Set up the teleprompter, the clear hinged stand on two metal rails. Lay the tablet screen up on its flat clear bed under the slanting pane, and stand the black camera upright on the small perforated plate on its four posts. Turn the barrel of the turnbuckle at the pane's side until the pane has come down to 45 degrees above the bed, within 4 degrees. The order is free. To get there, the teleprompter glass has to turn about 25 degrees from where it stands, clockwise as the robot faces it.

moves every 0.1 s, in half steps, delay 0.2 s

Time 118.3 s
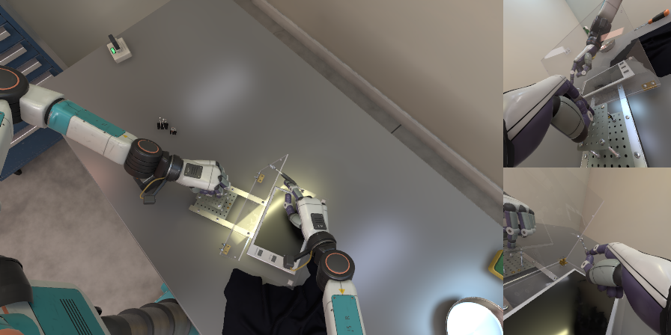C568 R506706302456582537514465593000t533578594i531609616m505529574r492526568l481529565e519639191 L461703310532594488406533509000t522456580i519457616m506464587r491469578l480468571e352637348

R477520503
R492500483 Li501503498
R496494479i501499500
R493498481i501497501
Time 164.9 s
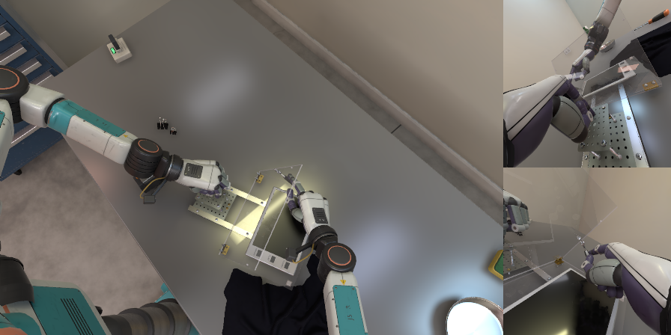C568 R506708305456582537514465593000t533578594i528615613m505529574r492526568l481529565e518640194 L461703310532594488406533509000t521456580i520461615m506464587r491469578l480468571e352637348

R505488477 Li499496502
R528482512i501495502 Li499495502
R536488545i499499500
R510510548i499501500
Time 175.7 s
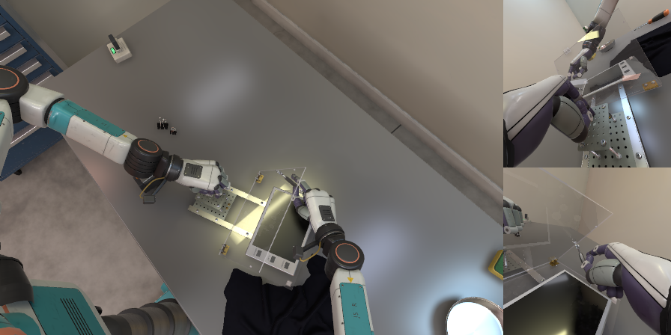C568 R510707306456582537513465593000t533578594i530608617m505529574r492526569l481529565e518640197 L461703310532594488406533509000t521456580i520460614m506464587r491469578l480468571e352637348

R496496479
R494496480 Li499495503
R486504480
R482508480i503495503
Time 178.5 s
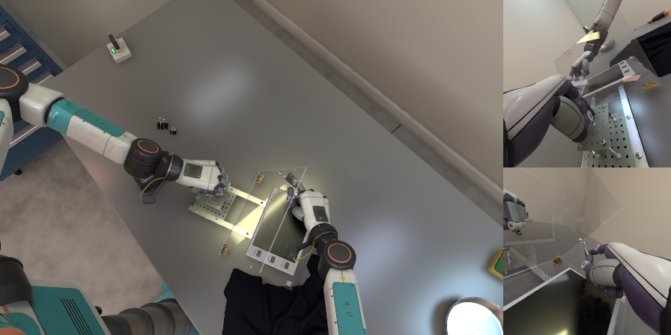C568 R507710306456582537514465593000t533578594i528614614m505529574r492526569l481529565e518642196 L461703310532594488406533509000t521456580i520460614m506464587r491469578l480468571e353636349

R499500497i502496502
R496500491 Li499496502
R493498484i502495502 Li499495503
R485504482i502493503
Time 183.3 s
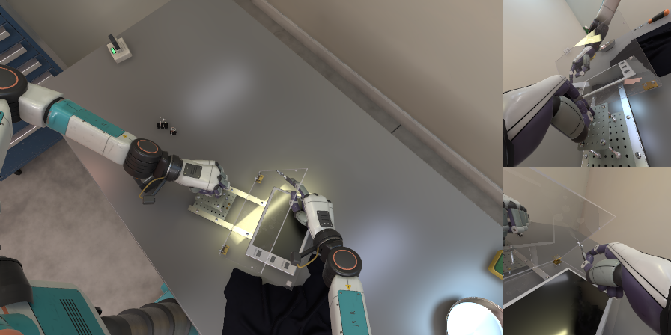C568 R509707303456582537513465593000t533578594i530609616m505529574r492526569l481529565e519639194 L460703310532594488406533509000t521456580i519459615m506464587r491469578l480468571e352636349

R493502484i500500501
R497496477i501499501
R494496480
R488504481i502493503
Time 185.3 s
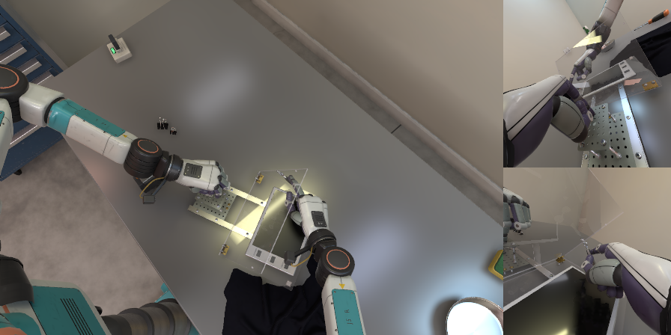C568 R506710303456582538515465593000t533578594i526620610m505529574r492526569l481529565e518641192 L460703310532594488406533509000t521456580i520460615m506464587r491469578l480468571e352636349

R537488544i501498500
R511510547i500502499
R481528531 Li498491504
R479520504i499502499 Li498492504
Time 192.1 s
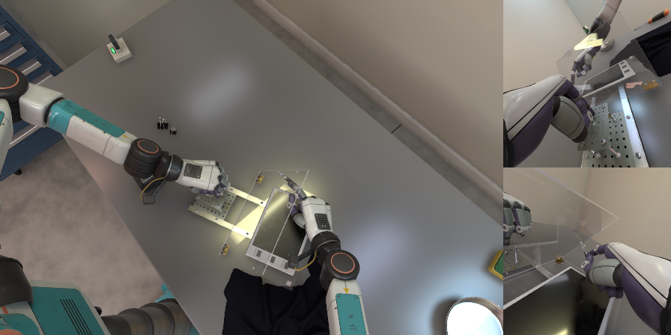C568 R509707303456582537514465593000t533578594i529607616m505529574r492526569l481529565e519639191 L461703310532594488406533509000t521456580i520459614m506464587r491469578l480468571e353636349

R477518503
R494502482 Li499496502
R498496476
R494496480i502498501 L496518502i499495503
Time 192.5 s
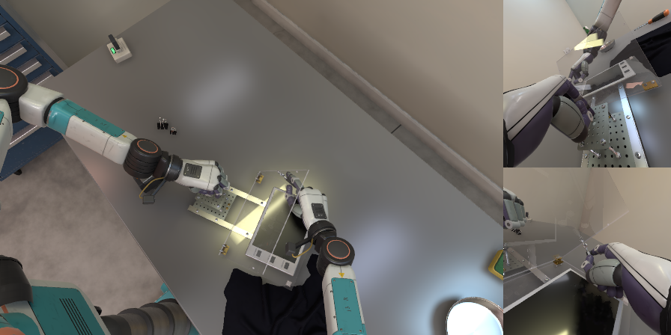C568 R506710308456582537513465593000t533578594i528612615m505529574r492526569l481529565e518642198 L460703310532594488406533509000t521456580i519459615m506464587r491469578l480468571e352636348

R487504483i503497502
R481508481i503495503
R490498475i503492504
R504486474i503488506
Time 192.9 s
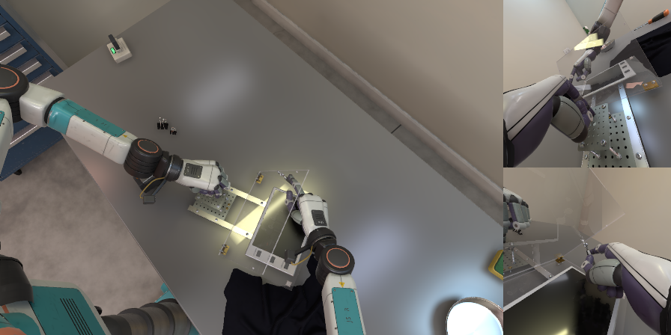C568 R506710304456582538515465593000t533578594i526621610m505529574r492526569l481529565e518641194 L461703310532594488406533509000t521456580i520460614m506464587r491469578l480468571e353636348

R522484506i503487506
R534488544i501495502
R510510548i500499500
R481528531i499502499
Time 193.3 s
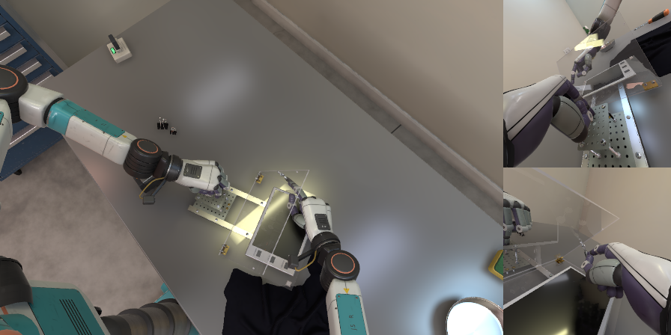C568 R507707301456582537514465593000t533578594i529610616m505529574r492526569l481529565e519639191 L460703310532594488406533509000t521456580i519459615m506464587r491469578l480468571e352636348

R481518505 L498518503
R494500487i499500500
R499496486
Ri501498501 Li498494503
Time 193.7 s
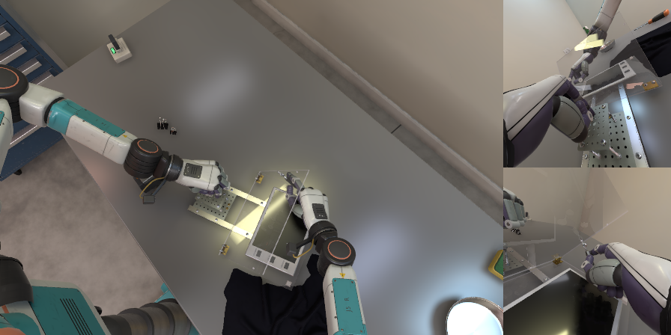C568 R507711308456582537513465593000t533578594i528611615m505529574r492526569l481529565e518642198 L460703310532594488406533509000t521456580i520460615m506464587r491469578l480468571e352636348

Ri502498501
hold
Ri503496502
R496500491
R492500483i503495503 Li498493503
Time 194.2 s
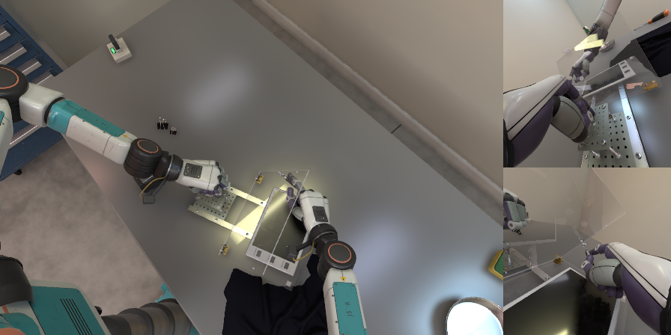C568 R507710306456582537514465593000t533578594i528614614m505529574r492526569l481529565e518641196 L460703310532594488406533509000t521456580i520460615m506464587r491469578l480468571e352636348

R485504482i503493503
R479508480 Li498492503
R488498474i504488506
R501488475i504487507 L498518503
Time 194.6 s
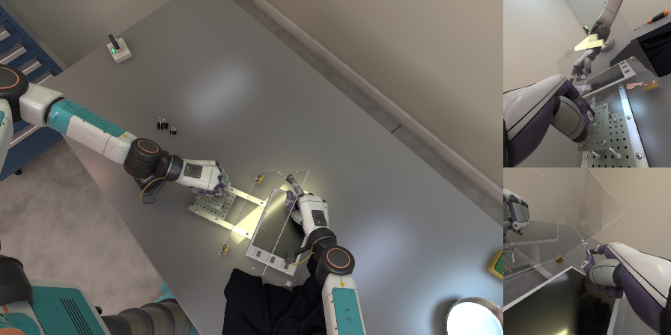C568 R506710304456582538515465593000t533578594i527620611m505529574r492526569l481529565e518641194 L461703310532594488406533509000t521456580i520460615m506464587r491469578l480468571e352636348

R521486508i503488506
R536488545i499498501
R511512547i498500500
R481528531i497499500 Li498494503
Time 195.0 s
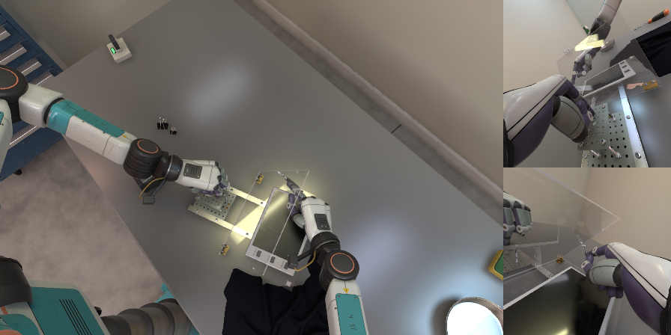C568 R508707303456582537514465593000t533578594i531607617m505529574r492526569l481529565e519639191 L460703310532594488406533509000t521456580i519459614m506464587r491469578l480468571e352636348

R479518504i498500500
R491502485i500502499 Li498495503
R495496478i501499500 Li499495503
R493498477i502497500 Li499496503
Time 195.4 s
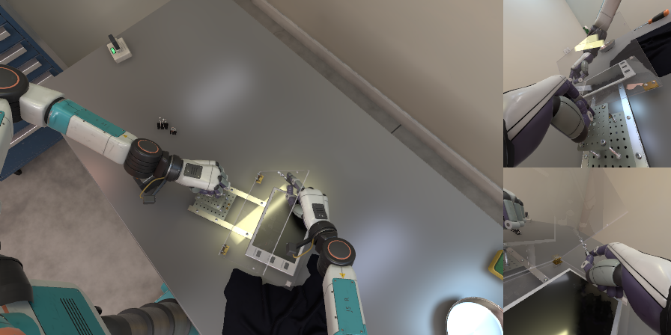C568 R506710307456582537514465593000t533578594i527611616m505529574r492526569l481529565e518642198 L461703310532594488406533509000t521456580i520460614m506464587r491469578l480468571e353636349

R486504480i503495501
R482508480i503494502 Li499496502
R490498475i503493503
R502486473i504489506 Li499495502
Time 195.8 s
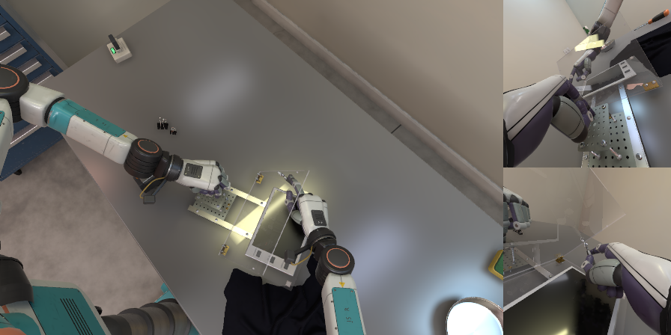C568 R506710304456582538514465593000t533578594i526619611m505529574r492526569l481529565e518641194 L461703310532594488406533509000t521456580i520461614m506464587r491469578l480468571e353636349

R522484506i504489505 Li498494503
R535488542i501495503
R510512546i500499501
R481528531i499501500
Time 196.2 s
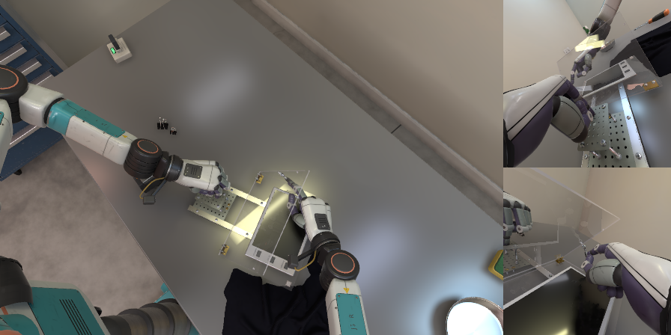C568 R508707303456582537514465593000t533578594i530610615m505529574r492526569l481529565e519639192 L461703310532594488406533509000t521456580i520460615m506464587r491469578l480468571e353636349

R479518504
R491502485
R497496477
R495496481 Li498494503
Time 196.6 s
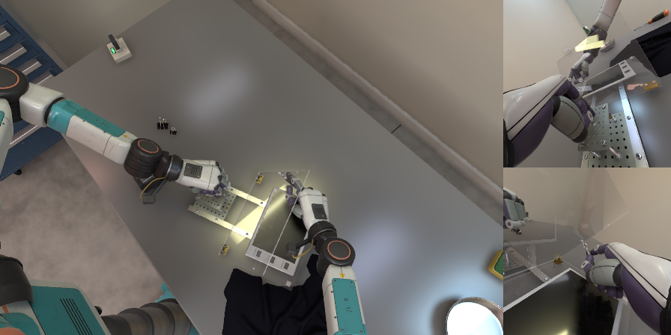C568 R506710307456582537513465593000t533578594i528613614m505529574r492526569l481529565e518642198 L461703310532594488406533509000t521456580i520460615m506464587r491469578l480468571e353636349

R488504481i502496502 Li498493503
R481508481i503494503
R488498474i503491504
R502486473i504488506
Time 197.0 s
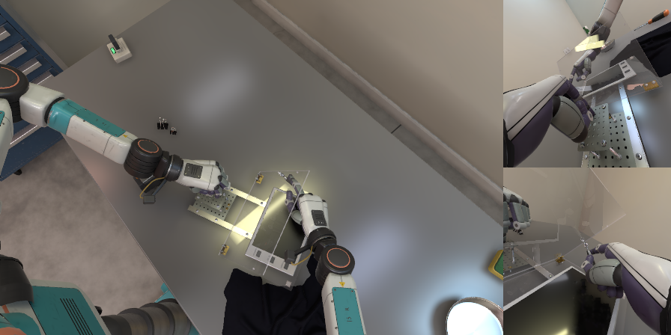C568 R506710304456582537514465593000t533578594i526619611m505529574r492526569l481529565e518641194 L461703310532594488406533509000t521456580i520460614m506464587r491469578l480468571e353636349

R522484506i503487507
R537488544i501494503
R511512547i500499501
R480528530i500502499
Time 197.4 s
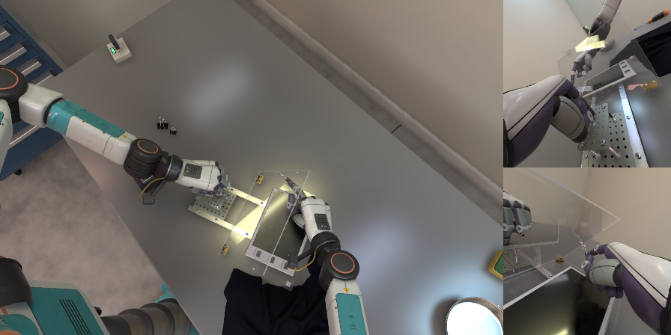C568 R508707303456582537514465593000t533578594i529609616m505529574r492526569l481529565e519639192 L460703310532594488406533509000t522456580i520459615m506464587r491469578l480468571e353636348

R479520504 Li498494503
R491502485
R496496479i500499500 Li499495503
R494496480
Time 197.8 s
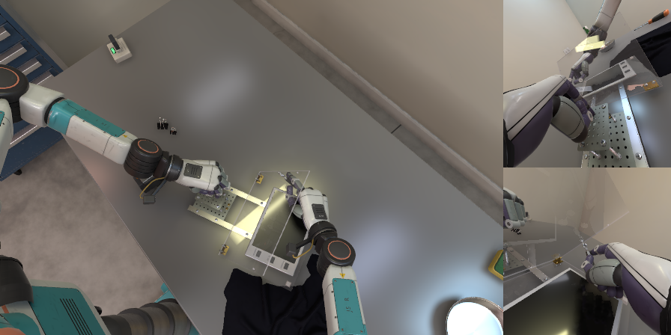C568 R506711307456582537514465593000t533578594i529613615m505529574r492526569l481529565e518642198 L461703310532594488406533509000t522456580i520460614m506464587r491469578l480468571e353636349

R488502481i502495502
R482508480i502491504
R490498475i502488506
R504486474i503484508
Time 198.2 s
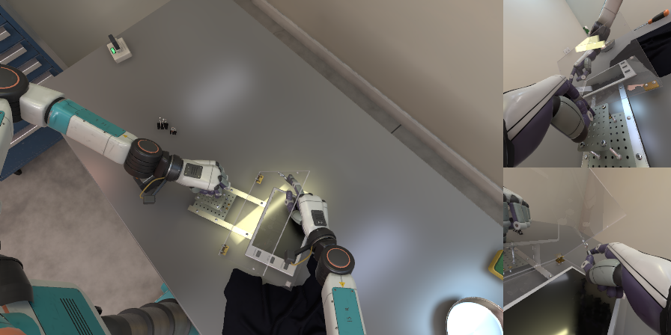C568 R506710304456582538515465593000t533578594i526620610m505529574r492526569l481529565e518641194 L461703310532594488406533509000t521456580i520461614m506464587r491469578l480468571e353636349

R520484505i503484508 Li498493503
R533490541i503494502e499500539 Li498493503
R510512548i501502499 Li498493503
R481528531i500505498
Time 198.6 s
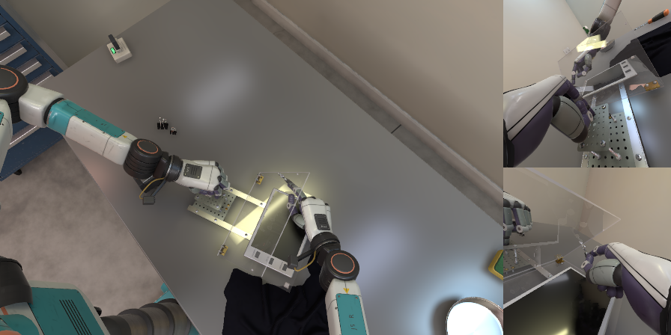C568 R508707303456582537514465593000t533578594i528606618m505529574r492526569l481529565e519639192 L460703310532594488406533509000t521456580i520460614m506464587r491469578l480468571e353636348

R479520504
R492500486
R496496479
R495498481
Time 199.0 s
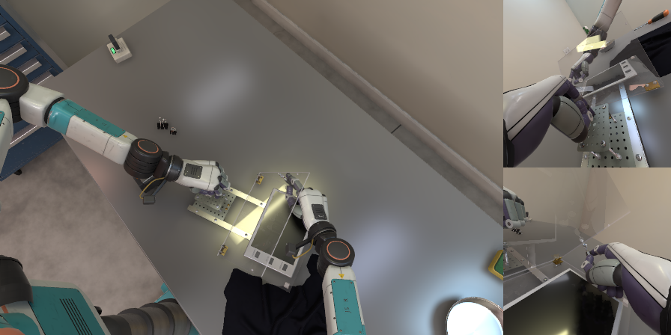C568 R506711307456582537513465593000t533578594i528611615m505529574r492526569l481529565e518643198 L460703310532594488406533509000t522456580i520461614m506464587r491469578l480468571e353636349

R490504482i502496502
R484506481
R490498475i503492504
R504486474i503489505 Li498493504
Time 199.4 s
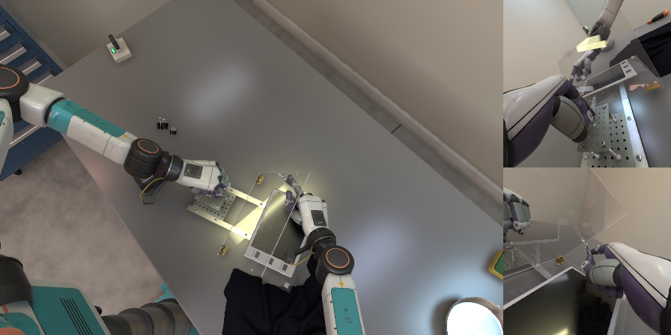C568 R506710304456582537514465593000t533578594i526618612m505529574r492526569l481529565e518642194 L461703310532594488406533509000t522456580i520461614m506464587r491469578l480468571e353636348

R522482506i503488505
R532490540i503488505
R510512548i502495502 Li498492504
R481530531i500501500
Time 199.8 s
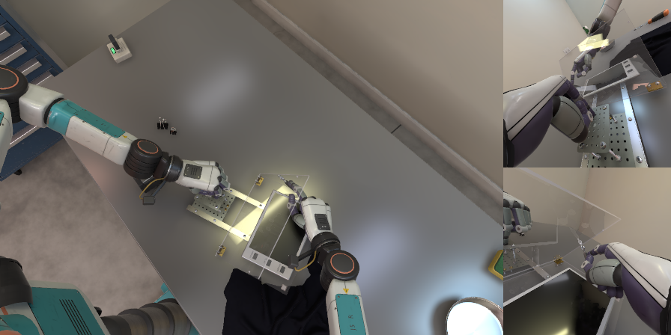C568 R508707303456582537514465593000t533578594i529609616m505529574r492526569l481529565e519640191 L460703310532594488406533509000t521456580i520462614m506464587r491469578l480468571e353636349

R479520504i499504499 Li498491504
R492500486 Li498491504
R498494480 Li498491504
R497496482i500501499
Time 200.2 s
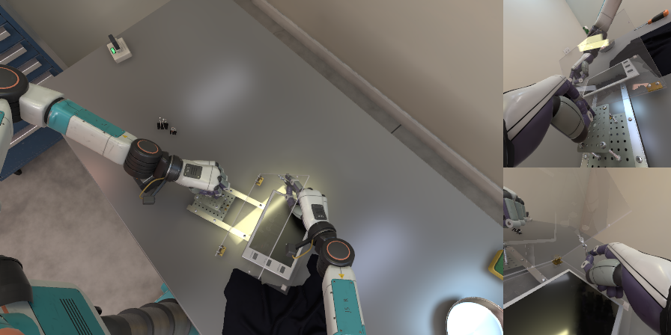C568 R506711307456582537513465593000t533578594i529609616m505529574r492526569l481529565e518643198 L460703310532594488406533509000t521456580i520461614m506464587r491469578l480468571e353636349

R491504485i501499500 Li498490505
R484506483
R493496477
R506486475i503491504 Li498490505
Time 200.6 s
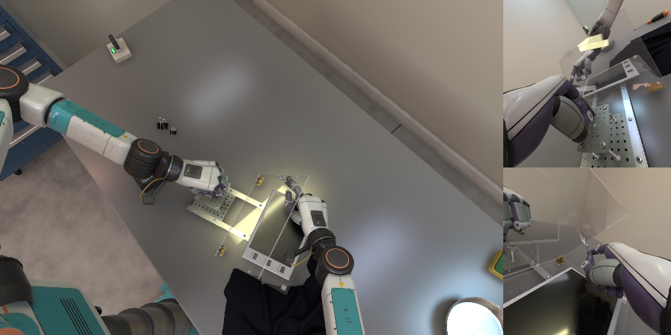C568 R505710303456582537514465593000t533578594i527617612m505529574r492526569l481529565e518642194 L460703310532594488406533509000t522456580i520462613m506464587r491469578l480468571e353636349

R523484505i503489505
R532490540i503489505
R510512548i501496502
R480528532i500501500
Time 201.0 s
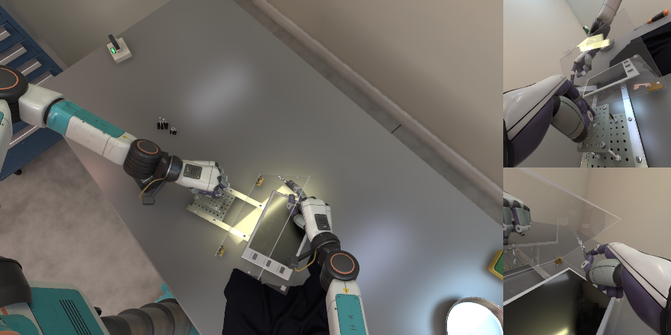C568 R508707303456582537514465593000t533578594i529610616m505529574r492526569l481529565e519639191 L460703309532594488406533509000t522456580i520461614m506464587r491469578l480468571e353636348

R481518505
R496500488i499502499
R500498488
Li498490505
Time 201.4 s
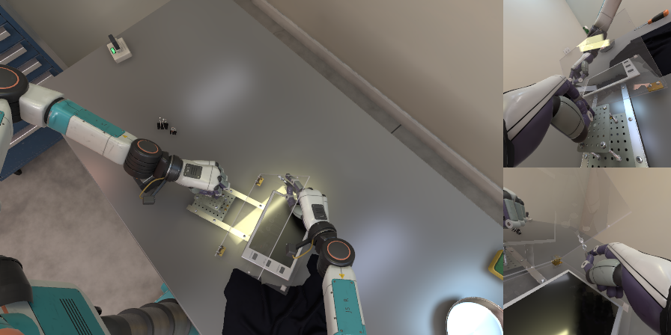C568 R506711307456582537513465593000t533578594i529609616m505529574r492526569l481529565e518642198 L460703310532594488406533509000t522456580i520461614m506464587r491469578l480468571e353636349

hold
R502500501
Ri501501500 Li497489505
hold
R503502502 Li497488505
Ri500499500
R503502502 Li497488505
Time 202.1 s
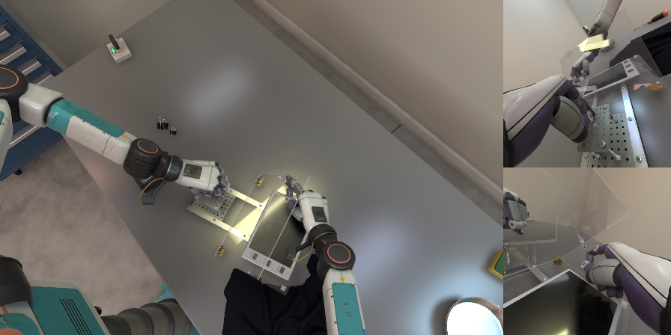C568 R506710306456582537513465593000t533578594i529611616m505529574r492526569l481529565e518642196 L460703310532594488406533509000t521456580i520461614m506464587r491469578l480468571e352636348

Li497487505
hold
hold
R500500488
R497500477
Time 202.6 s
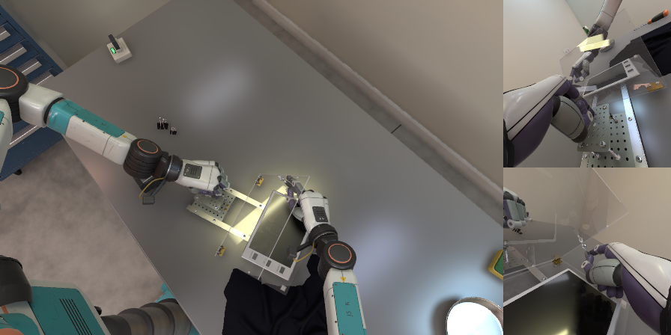C568 R507710306456582537513465593000t533578594i529610616m505529574r492526569l481529565e518642196 L460703310532594488406533509000t521456580i520460614m506464587r491469578l480468571e352636348

R497500477 Li497488505
R495500481 Li497489505
R487504483i502497502
R481508481
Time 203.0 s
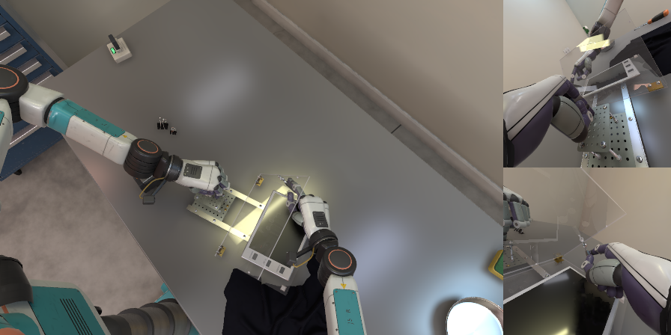C568 R507710303456582537514465593000t533578594i528615613m505529574r492526569l481529565e518641193 L460703310532594488406533509000t522456580i520459614m506464587r491469578l480468571e352636348

R490498475
R504486474i505488506 Li498491505
R523484509i503486506 Li498492504
R536488545i500495502 Li498493503
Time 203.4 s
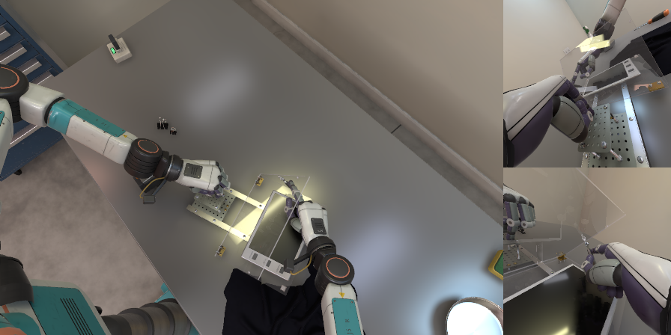C568 R505710299456582538515465593000t533578594i527620611m505529574r492526569l481529565e518641188 L460703310532594488406533509000t522456580i519459614m506464587r491469578l480468571e353636348

R510510548i499500500 Li499495502
R481528531
R479520504i499502499
R492502483 Li499495503
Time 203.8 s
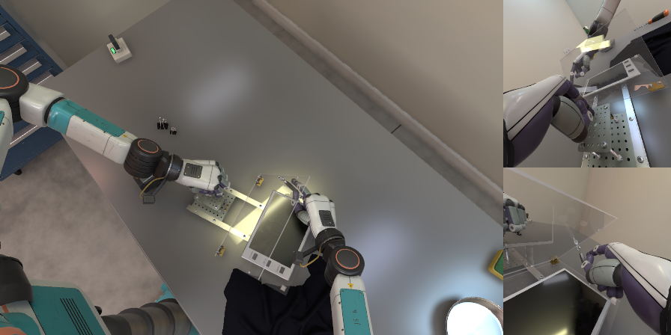C568 R510708303456582537513465593000t533578594i530608617m505529574r492526569l481529565e518640194 L460703310532594488406533509000t522456580i519459615m506464587r491469578l480468571e353636348

R497496477
R495496481 Li499496502
R487502483i502496502 Li499497502
R481508481
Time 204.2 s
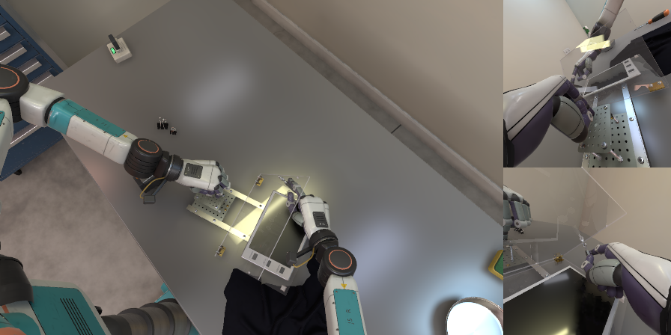C568 R507710303456582537514465593000t533578594i527615613m505529574r492526569l481529565e518641193 L461703310532594488406533509000t522456580i520460614m506464587r491469578l480468571e353636348

R490498475 Li499498502
R503486476i505490505
R521484508i504491504
R535488542i501496502
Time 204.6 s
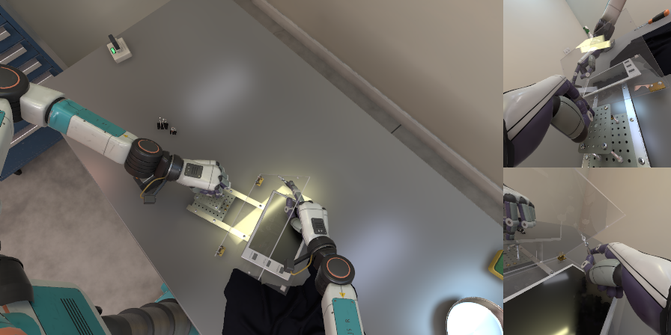C568 R506710298456582538515465593000t533578594i527619611m505529574r492526569l481529565e518641188 L461703310532594488406533509000t521456580i520461614m506464587r491469578l480468571e353636349

R511510547i499499501
R481528531i499500500
R478520505
R492502486 Li499497501
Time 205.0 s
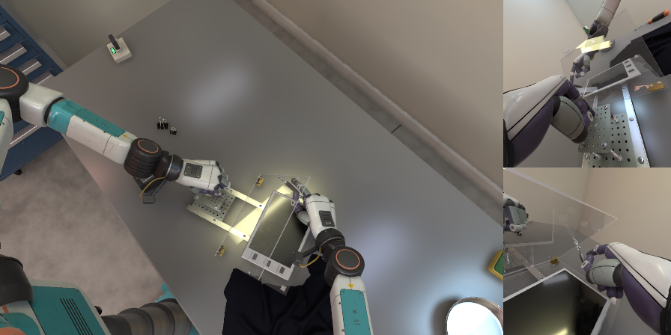C568 R510708303456582537513465593000t533578594i530610616m505529574r492526569l481529565e518640194 L461703310532594488406533509000t521456580i520460615m506464587r491469578l480468571e353636348

R497496477 Li499496501
R494498480 Li499495502
R487504483i501496502 Li498493503
R481506481i502495502
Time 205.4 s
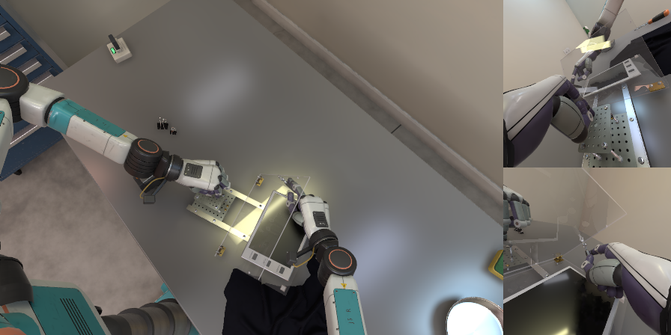C568 R507710303456582537514465593000t533578594i528615613m505529574r492526569l481529565e518641193 L461703310532594488406533509000t521456580i520460615m506464587r491469578l480468571e353636349

R490498475
R504486474i505490505
R522484506i503488506
R535488542i501494503 Li499494503
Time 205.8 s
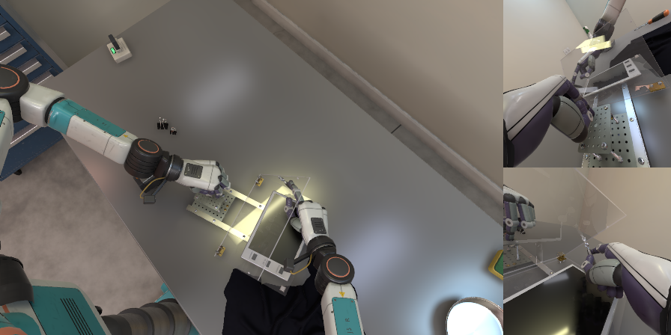C568 R505710300456582538515465593000t533578594i525621610m505529574r492526569l481529565e518641189 L461703310532594488406533509000t522456580i520460614m506464587r491469578l480468571e353636349

R510510548i500499501 Li499495502
R481528531
R479520504i499502499 Li499495503
R492502483
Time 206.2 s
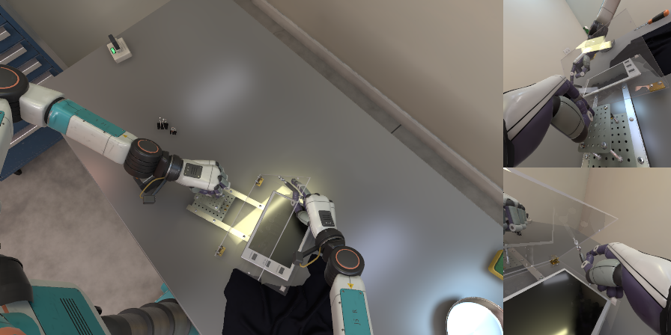C568 R510708303456582537513465593000t533578594i529608616m505529574r492526569l481529565e518640195 L461703310532594488406533509000t522456580i520459615m506464587r491469578l480468571e353636348

R497496477 Li499496502
R495496481
R487504483i502496502
R483508482
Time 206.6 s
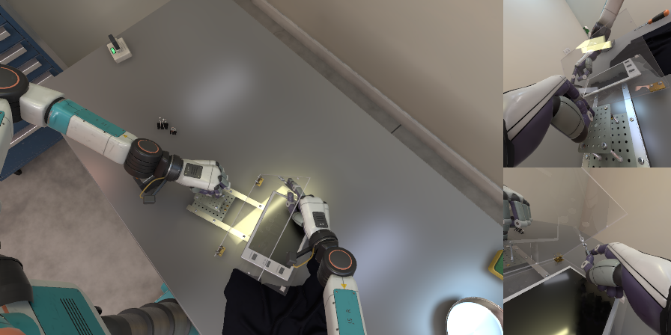C568 R507711303456582537514465593000t533578594i528614614m505529574r492526569l481529565e518641193 L461703310532594488406533509000t522456580i520460615m506464587r491469578l480468571e353636349

R490498475i503493503 Li499496503
R504486474i505490505 Li499496503
R522482506i504489505 Li499496503
R534488544i502492504
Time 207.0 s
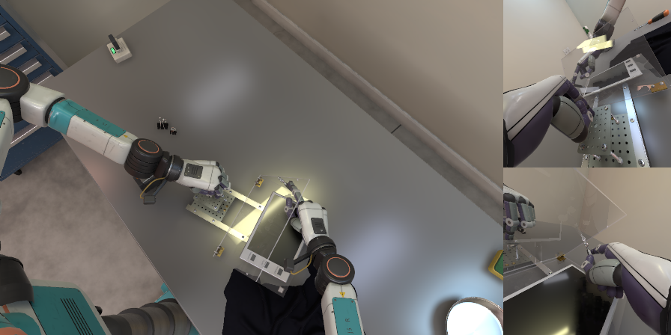C568 R505710300456582538515465593000t533578594i525620611m505529574r492526569l481529565e518641189 L461703310532594488406533509000t522456580i520461613m506464587r491469578l480468571e353636348

R510510548i499498501 Li499496502
R481530531i499501500
R479520504
R491500485 Li499494503
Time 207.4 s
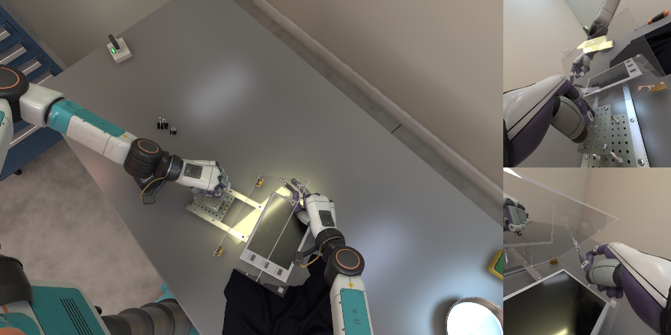C568 R509709304456582537513465593000t533578594i530608617m505529574r492526569l481529565e519640195 L461703310532594488406533509000t521456580i520461614m506464587r491469578l480468571e353636348

R499494478
R497498482i500501499 Li498493503
R489504484i501498501 Li498492503
R483506482i502495502
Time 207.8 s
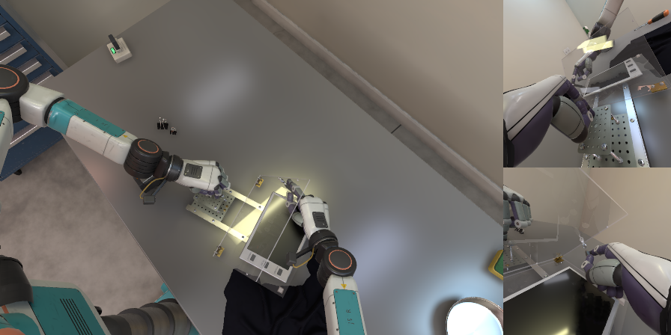C568 R506710302456582537514465593000t533578594i528613615m505529574r492526569l481529565e518641193 L461703310532594488406533509000t521456580i520461614m506464587r491469578l480468571e353636349

R491496476i503495502 Li498492504
R506486475i503491504
R522482506i503491504
R533490541i503492503 Li498492504
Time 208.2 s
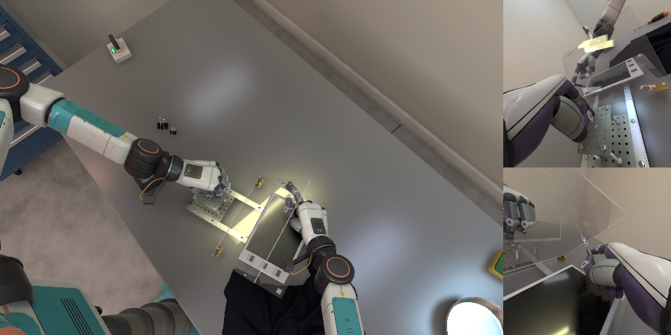C568 R505710299456582537515465593000t533578594i526619611m505529574r492526569l481529565e518640189 L461703310532594488406533509000t522456580i520461613m506464587r491469578l480468571e353636349

R510512548i501497501
R480528532i500500501
R479518504i499501500 Li498491504
R492500486i499501500
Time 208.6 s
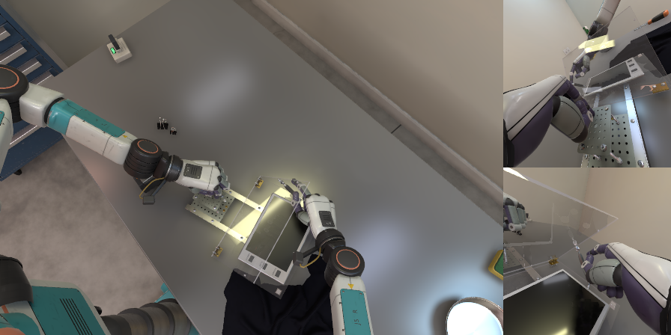C568 R510708303456582537513465593000t533578594i530609615m505529574r492526569l481529565e518640195 L460703310532594488406533509000t522456580i520461614m506464587r491469578l480468571e353636348

R498494480
R497498482
R491504485
R486506484 Li498492504
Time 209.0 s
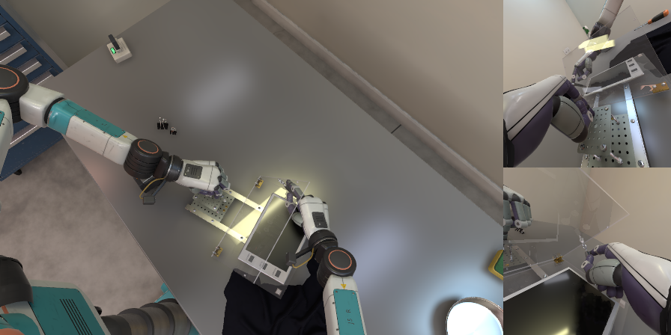C568 R506710302456582537513465593000t533578594i528611615m505529574r492526569l481529565e518641193 L460703310532594488406533509000t522456580i520461614m506464587r491469578l480468571e353636348

R493496477i502495502
R506486475i503494503
R523484505
R533490541i503492503 Li498492504
